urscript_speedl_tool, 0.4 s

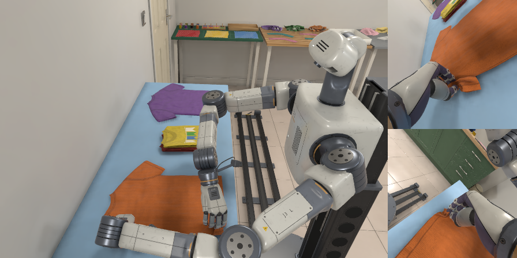R 85 780 615, 1 100 -6, 25 -6 -97, 0, tips 15 52 120, 24 57 126, 4 51 123, -12 49 122, -28 51 109. L -205 801 559, -4 100 2, 8 2 -100, 2, tips 16 -42 122, 21 -59 125, 4 -60 124, -12 -56 122, -28 -58 109. Base. Camera 816, 0 55 84, 100 -1 0

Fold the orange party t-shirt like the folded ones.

speedl(in_tool([0.002, -0.003, -0.009, 0.00, 0.00, 0.06]), a=5) # right
rq_move(255) # right
set_thumb([-0.003, -0.015, 0.010]) # right
set_index([0.002, 0.008, 0.006]) # right
set_middle([-0.002, 0.005, 0.002]) # right
set_ring([0.000, 0.000, 0.000]) # right
set_little([0.000, 0.000, 0.000]) # right
speedl(in_tool([0.000, -0.013, -0.040, -0.05, 0.00, 0.02]), a=5) # left
rq_move(255) # left
set_thumb([0.000, 0.000, 0.000]) # left
set_index([0.000, 0.000, 0.000]) # left
set_middle([0.000, 0.003, -0.001]) # left
set_ring([0.000, 0.004, 0.000]) # left
set_little([0.000, 0.002, 0.000]) # left
set_base([0.000, 0.000, 0.000])
